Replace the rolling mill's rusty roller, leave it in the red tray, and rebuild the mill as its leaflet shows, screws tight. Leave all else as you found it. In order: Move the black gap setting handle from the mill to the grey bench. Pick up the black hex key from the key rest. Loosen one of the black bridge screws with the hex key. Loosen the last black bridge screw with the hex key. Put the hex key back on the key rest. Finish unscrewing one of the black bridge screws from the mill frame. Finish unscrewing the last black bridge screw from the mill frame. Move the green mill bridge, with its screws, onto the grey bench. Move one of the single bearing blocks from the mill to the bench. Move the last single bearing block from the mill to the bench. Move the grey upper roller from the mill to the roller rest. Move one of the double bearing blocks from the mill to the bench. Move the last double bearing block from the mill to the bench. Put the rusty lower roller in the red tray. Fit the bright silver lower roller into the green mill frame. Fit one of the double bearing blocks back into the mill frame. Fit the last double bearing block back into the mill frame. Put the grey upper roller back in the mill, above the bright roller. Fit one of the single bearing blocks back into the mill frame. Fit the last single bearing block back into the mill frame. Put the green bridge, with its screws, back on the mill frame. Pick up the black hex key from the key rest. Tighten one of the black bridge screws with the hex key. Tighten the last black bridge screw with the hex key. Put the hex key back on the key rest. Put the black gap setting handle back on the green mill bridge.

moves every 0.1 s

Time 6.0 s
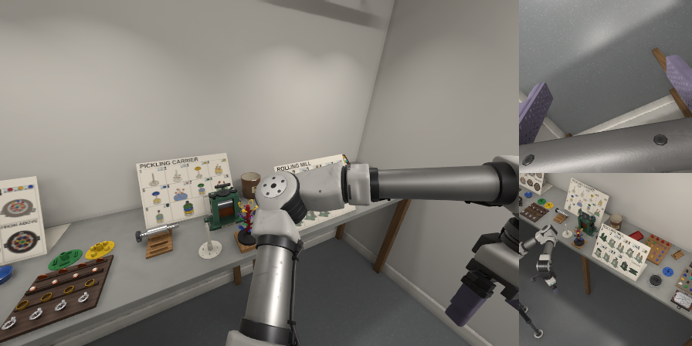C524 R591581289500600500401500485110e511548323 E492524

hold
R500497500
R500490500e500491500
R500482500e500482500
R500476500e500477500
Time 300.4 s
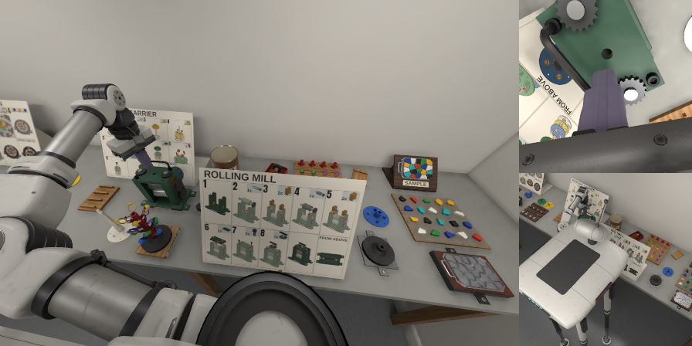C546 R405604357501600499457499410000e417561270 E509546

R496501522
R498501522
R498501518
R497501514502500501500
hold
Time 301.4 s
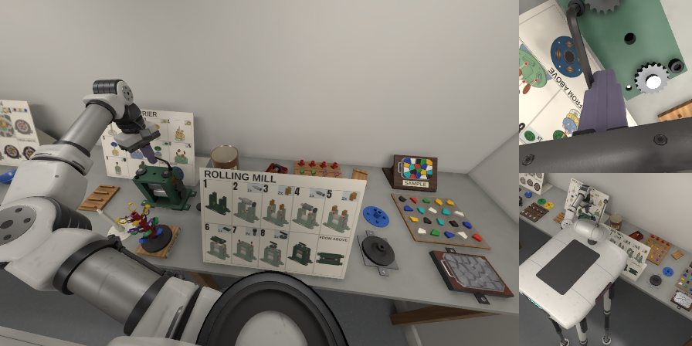C546 R406604363501600497457498410000e419561277 E509546

hold
hold
R496501505503500501500
R493498497503501501500
R494487496
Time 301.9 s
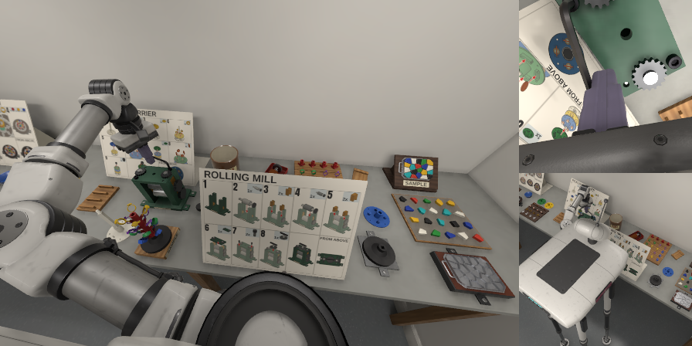C546 R404603361500600499456499410000e419560274 E509546

R500476496
R513475496500500498500
R523484496499500496518e501491498
R526493496498500495500e501492497
R524497496498500496500
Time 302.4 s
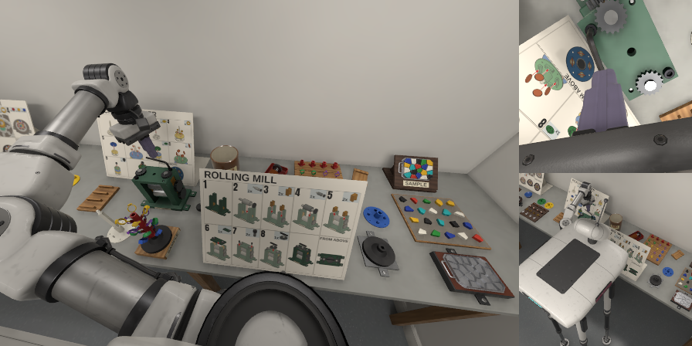C546 R413594359505600498456500410003e419556273 E509546

R515499497
hold
hold
hold
hold
hold
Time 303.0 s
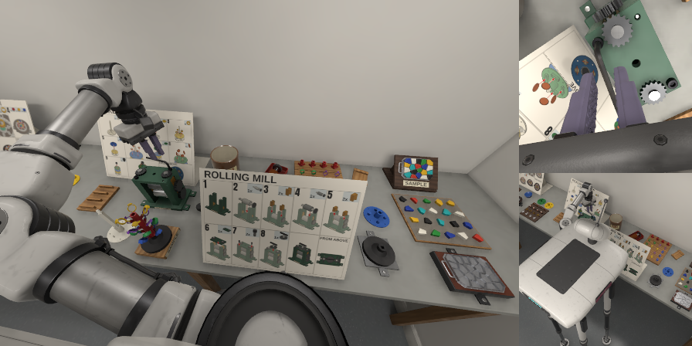C546 R415594359506600497456500410018e419555273 E509546

R500503500500497499500
R501507500500493499500
R501510500500491500500
R501511501499492500500
R500514501499495500500
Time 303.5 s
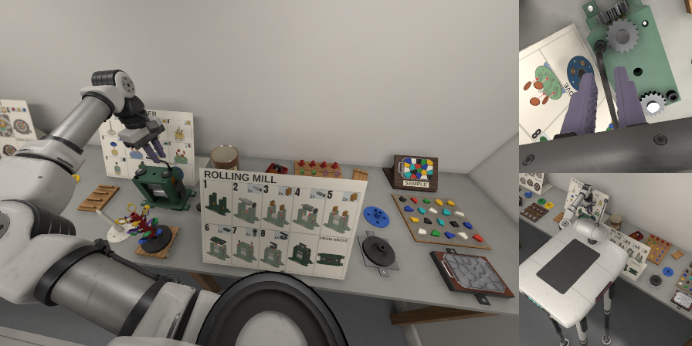C546 R416599359507600497467500406018e419557272 E509546

R500515501500498500500
R500510500
hold
hold
R500500500500500500482
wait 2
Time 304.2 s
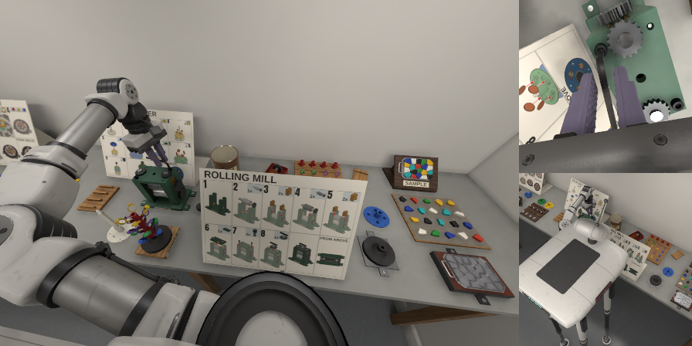C546 R416602359507600497467500405018e418559272 E509546

hold
hold
hold
hold
hold
R501499500501500503500
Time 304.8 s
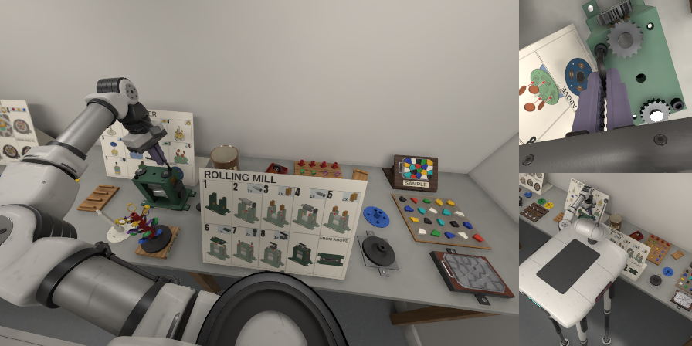C546 R416602359507600498467500406005e418559272 E509546

R501496499502500506500
R501491499502499506500
R503486500501500503500
R512481501501503500500
R524478502501507499500
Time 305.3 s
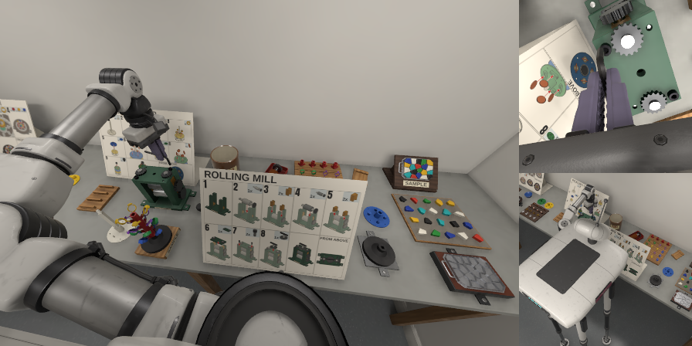C546 R420595359501600501465501406005e419555270 E509546

R538481503501510499500
R548487505501512499500
R553494505501513499500
R555497505501514498500
R555499504501515497500
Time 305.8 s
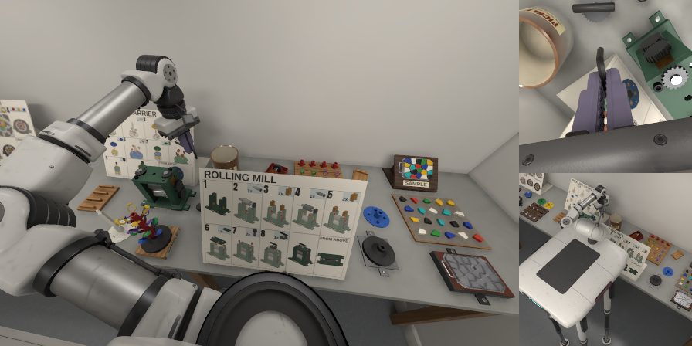C546 R446590362503600502444504417005e421552274 E509546

R555499505501514497500
R554500505502513498500
R554500505502513498500
R554499505501514498500
R555499505501514498500
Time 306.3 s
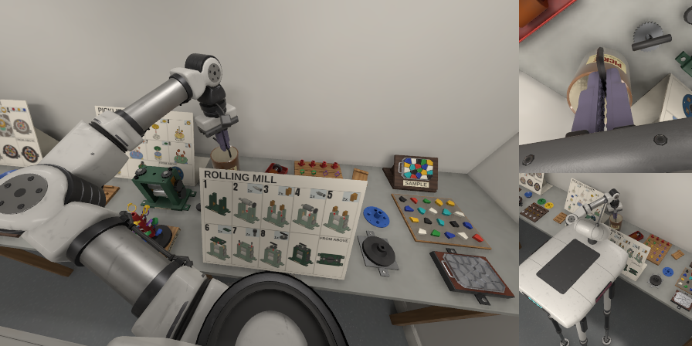C546 R474590364507600503425508434005e425553285 E509546

R555500505501514498500
R555500504501513498500
R554499505501513497500
R554499505502513497500
R555500505502514498500
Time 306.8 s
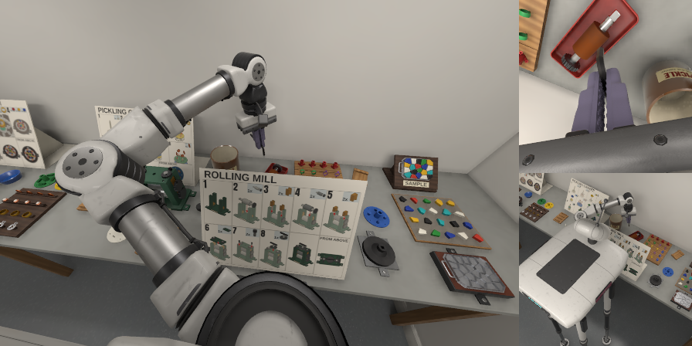C546 R504590367512599503412512454005e435553300 E509546

R555500504502514498500
R555500504501513498500
R554500504501513498500
R554500505501513498500e533497526
R554499505502514498500
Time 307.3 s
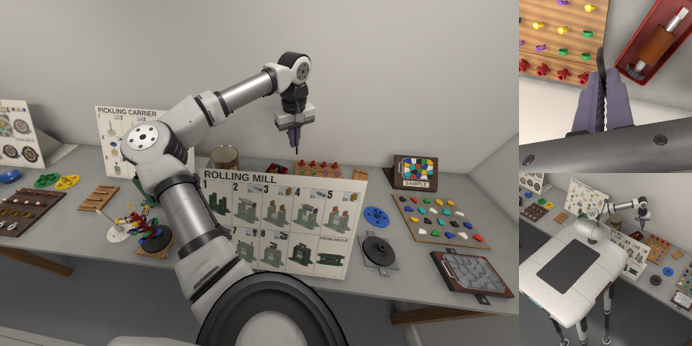C546 R533590369516599501404515477005e450552315 E509546

R555499504502514498500
R555500504502513498500
R554500504501513497500
R554499504500513497500
R554499504500513497500
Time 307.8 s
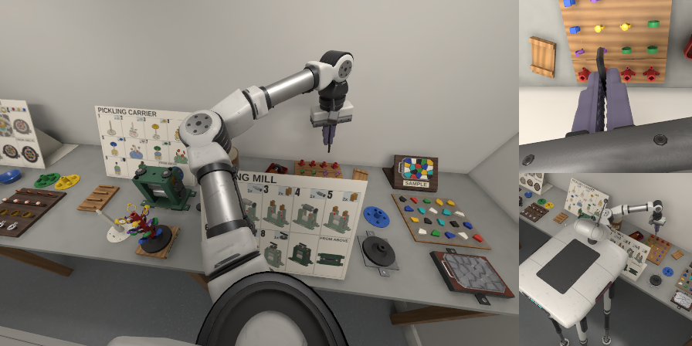C546 R562590372520598498402520502005e472553327 E509546

R555500504500513498500
R555500504500514498500
R554500504500514498500
R554500504500513497500
R554500503500513497500
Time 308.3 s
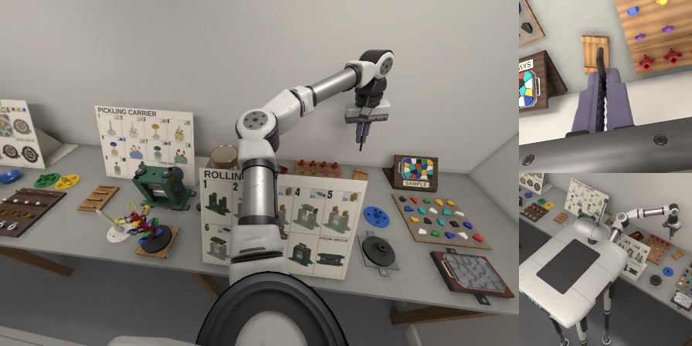C546 R590590374522597492406524526005e499555333 E509546

R554500503500513497500
R551500504501513498500
R542500504501510498500
R532500503500507498500
R517500502500504499500
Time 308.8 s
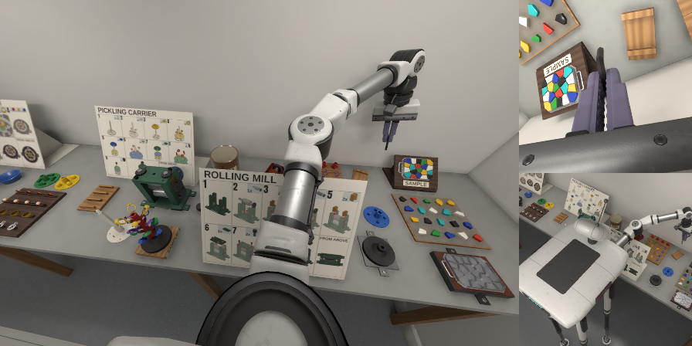C546 R613589375524596488414527543005e528557330 E509546

hold
hold
R499499500
hold
Re498492498
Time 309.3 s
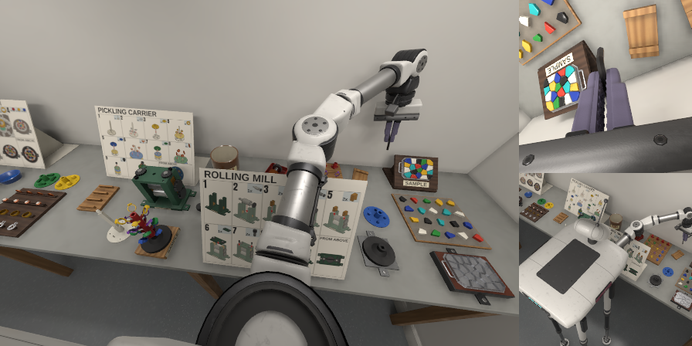C546 R613589375523596488414526544005e530556329 E509546

R500500500e498483496
R500499500e498482495
Re499483495
Re501483494
R501500500e502483492
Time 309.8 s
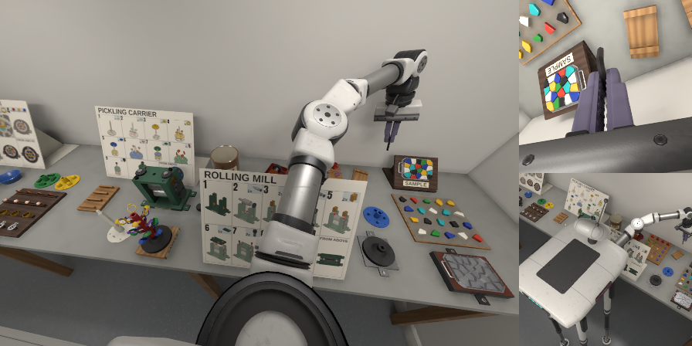C546 R613590375523596488414526543005e530548327 E509546

R501500499e503484492
Re504485492
Re505486492
Re506486491
R500500500e506488492
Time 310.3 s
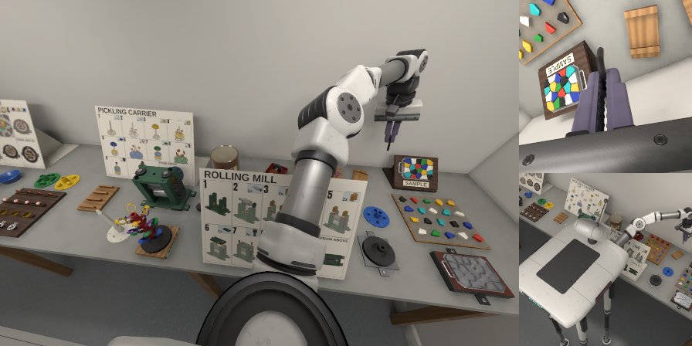C546 R613589375524596488414526543005e532540322 E509546

Re504493495
hold
hold
R500513500
R500528500e490513511
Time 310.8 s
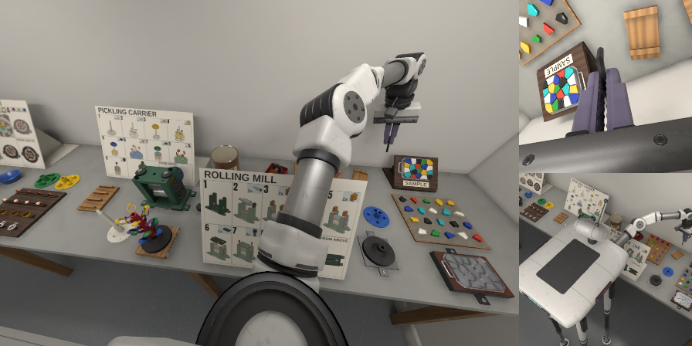C546 R613593375523597488414526543005e533539321 E509546

R500543500500501500500e486524517
R500550501e486531518
R500553501e489531515
R500550500
R500542500
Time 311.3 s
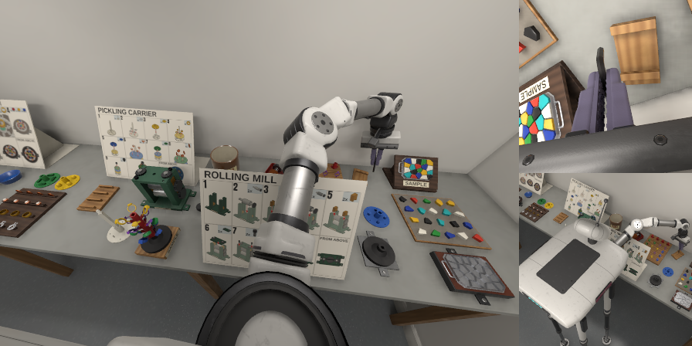C546 R613619375523596488414526544005e527553329 E509546

R500532500
R500517500
R500505500
hold
hold
R500509500501500500508
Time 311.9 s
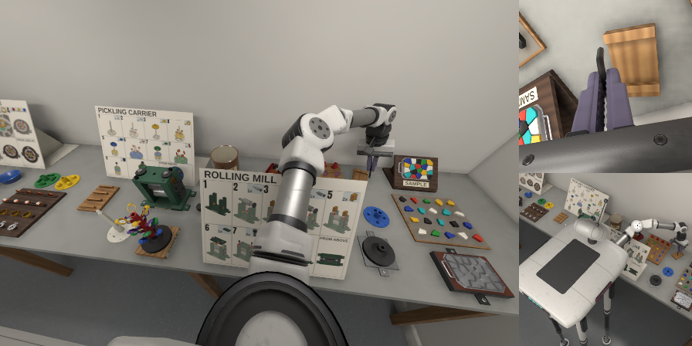C546 R613625375523596488414526544005e526557330 E509546

R500517500501499501500
R499520501
R500517501
R500513500
R499509500
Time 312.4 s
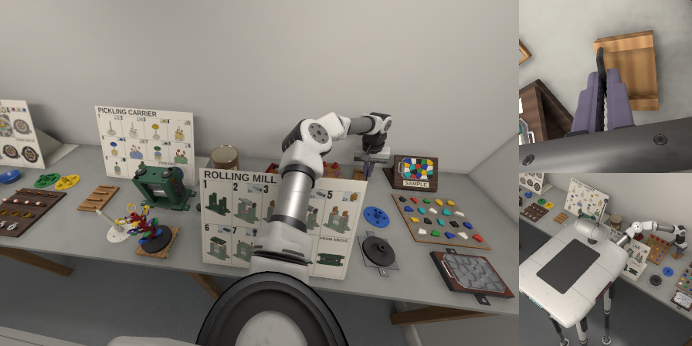C546 R613634375523597489414525544005e527561331 E509546

R498506501
R497504502
R494504503501500503500
R493505504503500506500
R493506503504500507508
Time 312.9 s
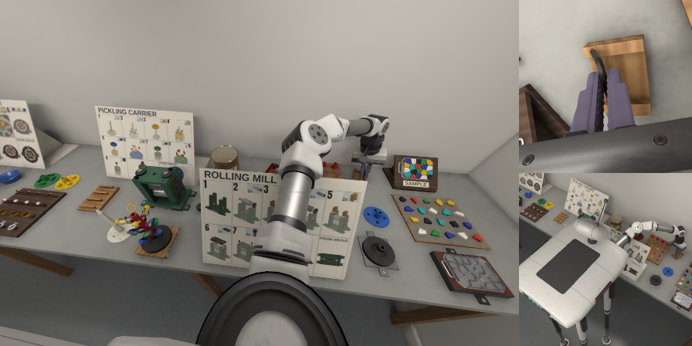C546 R611636376521597490413523544006e527561331 E509546

R493506503504500508500
R493507502504500509500
R494506503505500509500
R495506503505500509500
R496506502504500508500
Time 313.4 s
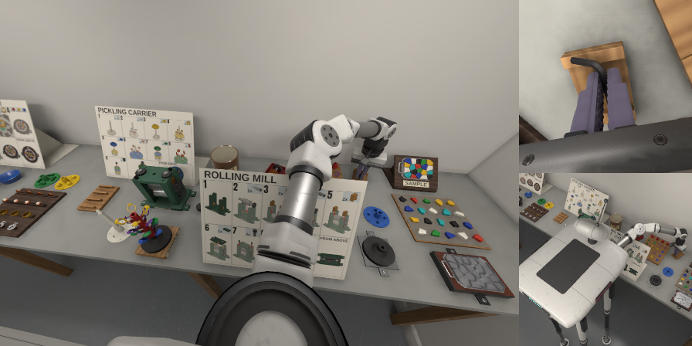C546 R608639378504600498411505545006e532560329 E509546

R497506502503500505500
R497506501e500506502
R498507501
R498507501
R499505501500500500508
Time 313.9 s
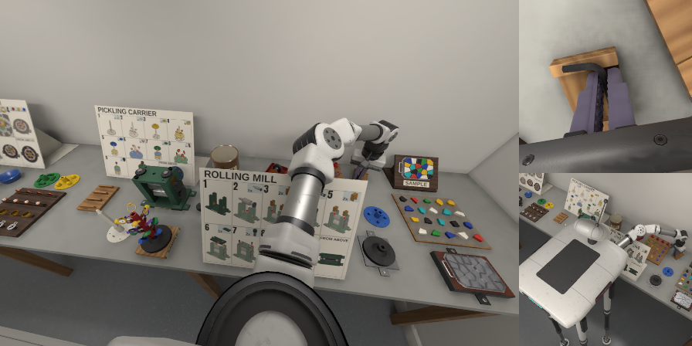C546 R606641379500600501411500545007e533562329 E509546

hold
hold
hold
hold
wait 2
R500500500499500500511
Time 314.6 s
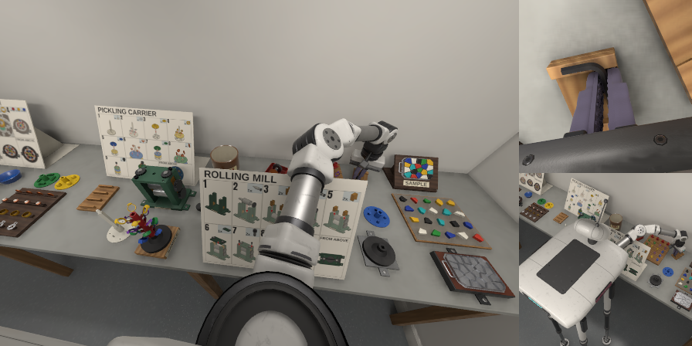C546 R606642379500600501411500545007e533562329 E509546

hold
hold
hold
R500492500
R500479500
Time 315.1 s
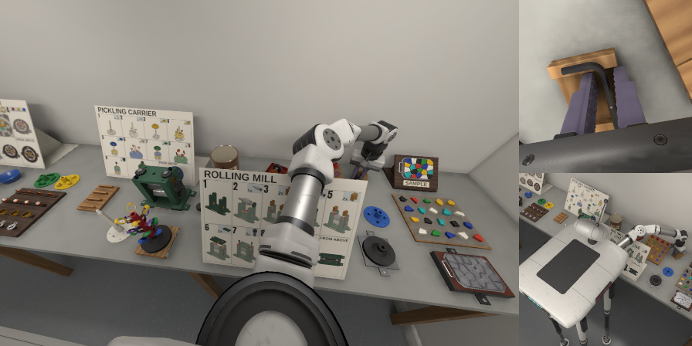C546 R606641379500600500411500545018e533562329 E509546

R500465500
R500458499
R497459498500498500500
R489467496500493501500
R479479494500488501500e474483503
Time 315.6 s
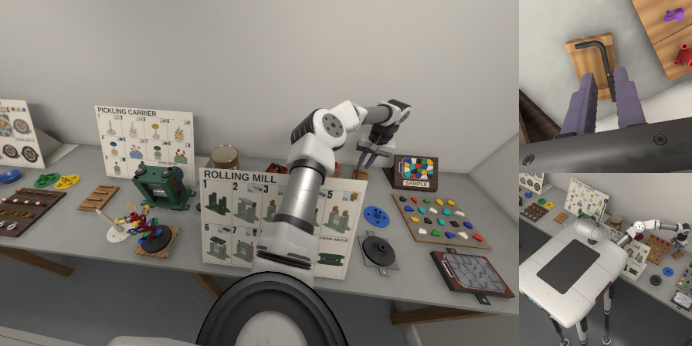C546 R604622378500600500409499541018e530552328 E509546

R471491491500484500500e462486506
R466499490500482500522e457491507
R465501489500481500500e456496506
R465500489500481500500e455501505
R465500489499481500500e457505504
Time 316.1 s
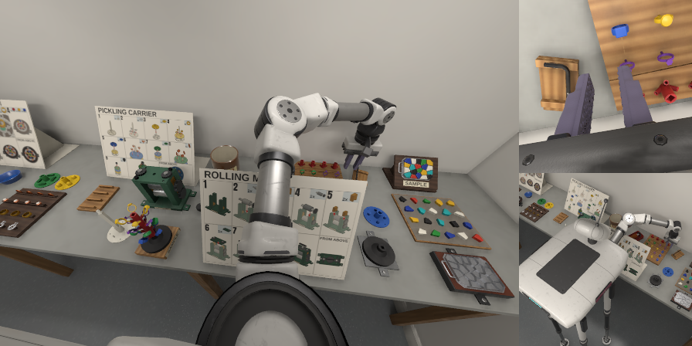C546 R587620373500600501400500510032e508548331 E509546

R465501489499481500500e459503501
R465501490500480500500e460505500
R465500489500480500500e461504498
R465501489500481500500e463501495
R465501489499481500500e464504494
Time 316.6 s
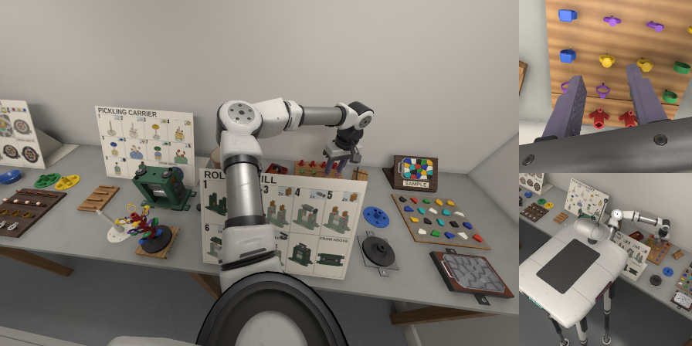C546 R569621367500600501403500474040e487549330 E509546

R465500489499481500500e465504493
R465500490500481500500
R465501489500481501500
R465501489499481501500e468505489
R465501489499481500500e464509487
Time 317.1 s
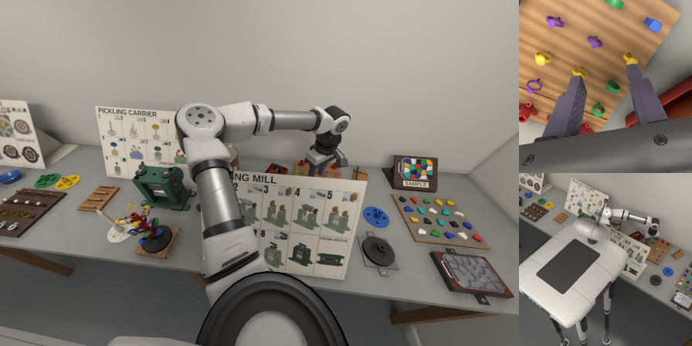C546 R550621361499600501418500442040e468550325 E509546

R464501490500481500500
R465501491500481500500
R465500492500481500500
R465501493500481500500
R464501495500480500500e471509482
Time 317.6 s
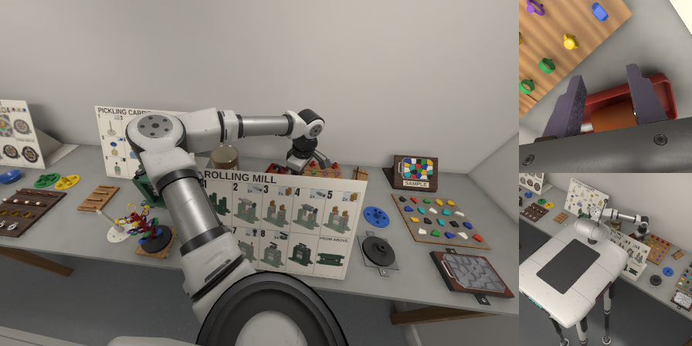C546 R531621356500600501444501417040e452548314 E509546

R464501496499480500500e471513482
R464501498499481500500e474506480
R464500499500481500500
R464500500500481500500
R463501501500481500500
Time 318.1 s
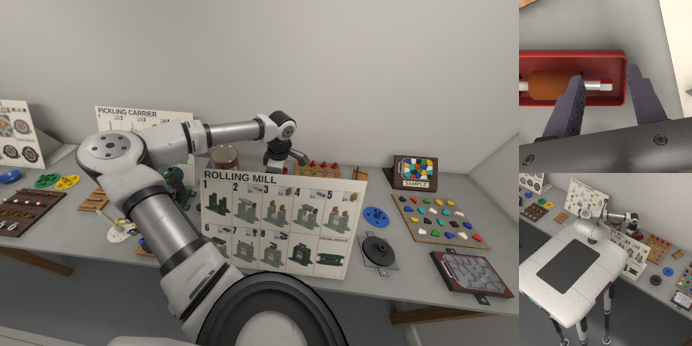C546 R512622355500600501476501403040e438551303 E509546

R463501503500481500500
R464501503500481500500
R464501503500481500500
R463501502500481501500
R463501502500481501500
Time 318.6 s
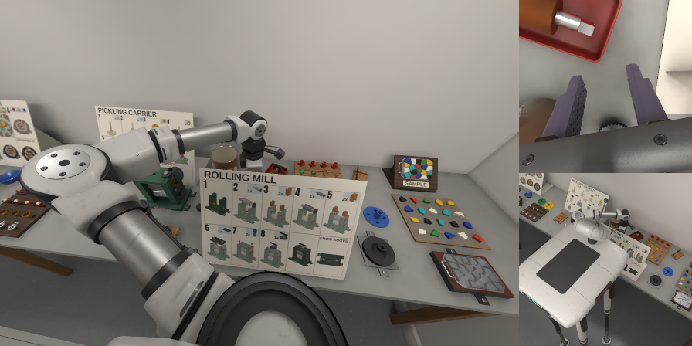C546 R493622356500600501512501401040e430550292 E509546

R464501502500481500500
R464500503500481500500
R463500503500481500500
R463501502500481500500
R463501502500480500500
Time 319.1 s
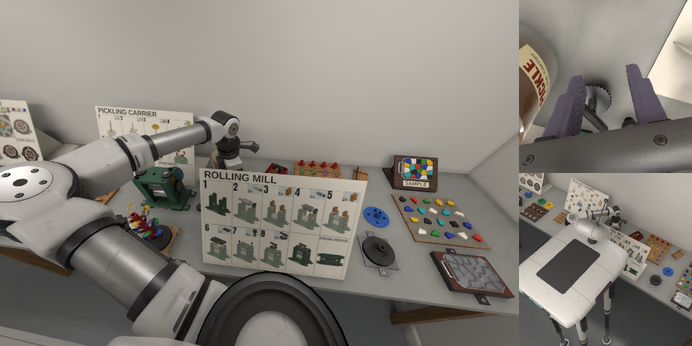C546 R475623357500600501542501409040e425549282 E509546

R464501503500481500500
R464501503500481500500
R468501502500483500500
R474500501500486500500
R484500501500491500500
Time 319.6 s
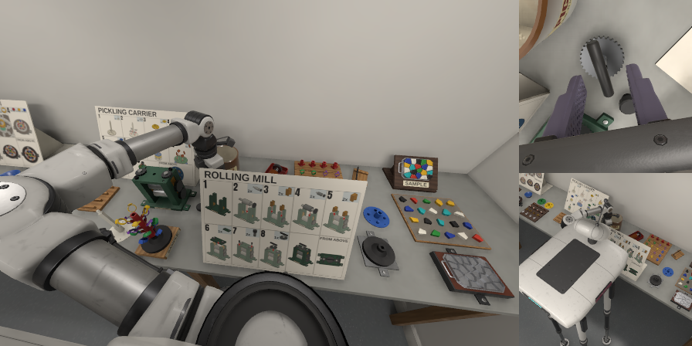C546 R456623358500600500571500430040e422549275 E509546

R493500500
hold
R500500500
hold
R500505500
R500513500
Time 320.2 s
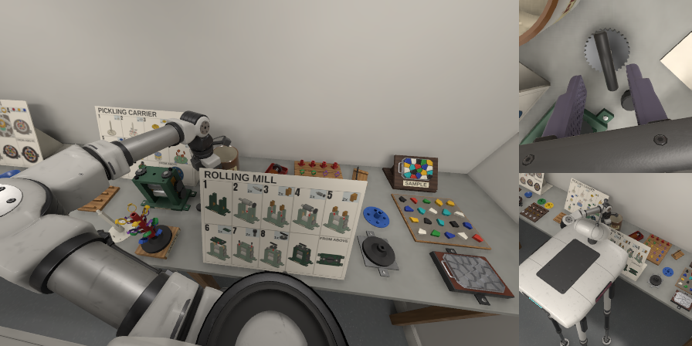C546 R454624358500600500574500432040e422550275 E509546

R501521500500501500500
R501525500
R501526500
R500522500
R500515500
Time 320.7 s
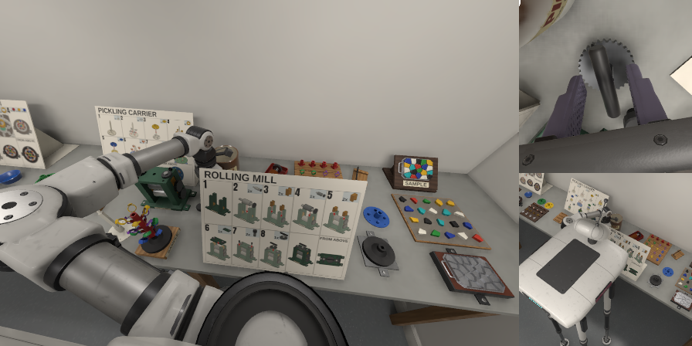C546 R455636358500600500573500432040e421555277 E509546

R500507500
hold
hold
R500499500500500500460
hold
R500500500
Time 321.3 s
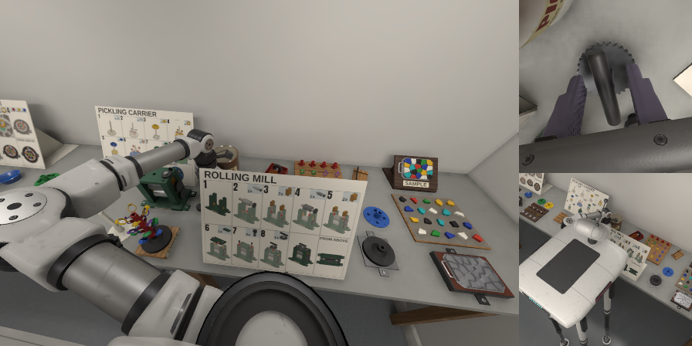C546 R455637358500600500573500431040e421556277 E509546

hold
hold
hold
hold
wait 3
R500488500
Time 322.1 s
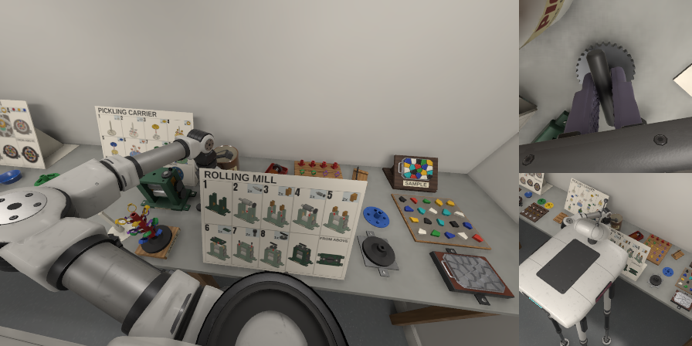C546 R455637358500600500573500431013e421556277 E509546

R499474499500501500500
R496463499500505501500
R493459498500511500500
R490457498500515500500e500490490
R487457498500516500500e497500491
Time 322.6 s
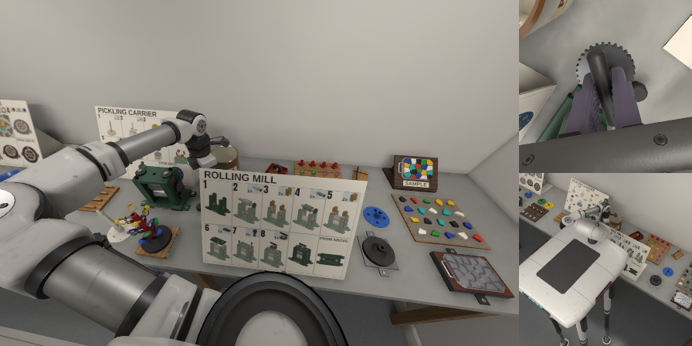C546 R452619357500600501563501422013e421549273 E509546

R487458497499517500500e498499492
R487460497499518500500e500494493
R487463498500518501500
R485466498500517500500
R480469496500517500500
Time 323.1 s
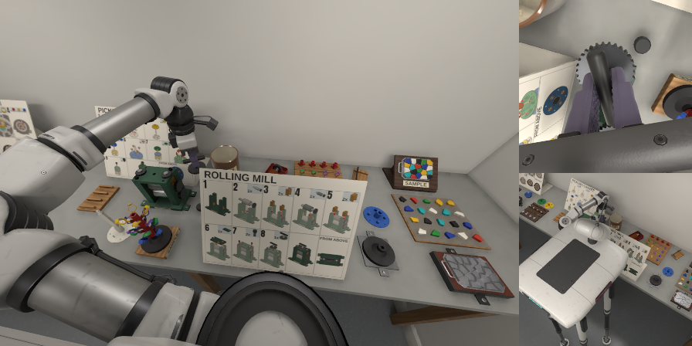C546 R446601356499600500538501407013e421547269 E509546

R475473495500517500500
R466483494500518500500
R459494493500518500500
R458503493500517500500
R462506494500516501500e497504491
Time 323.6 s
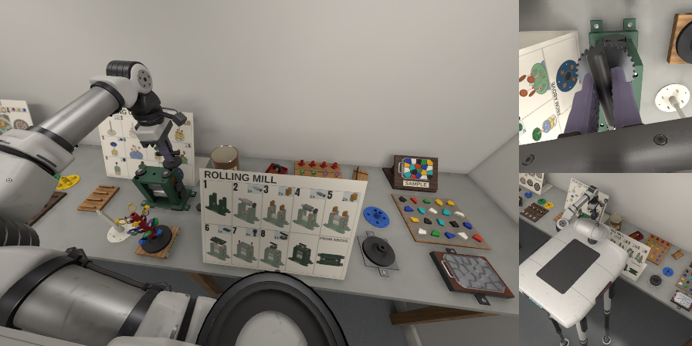C546 R427592353500600500503500400013e419549264 E509546

R469507495500513501500e498501493
R477506496500510501500e498502496
R487503498500506500500
hold
R500499500
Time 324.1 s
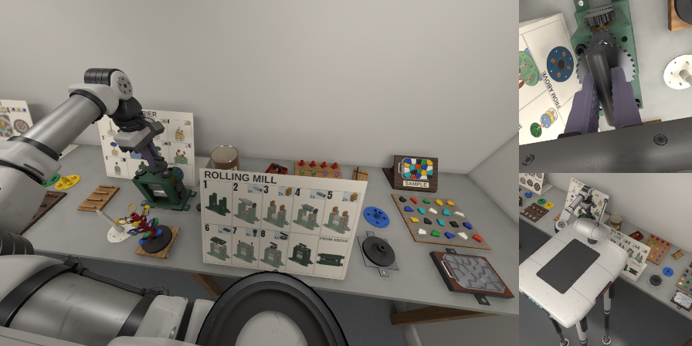C546 R416595351500600500488500401013e418550262 E509546

hold
R498500500
R488502502500499501500
R479505503500499502500
R481510502
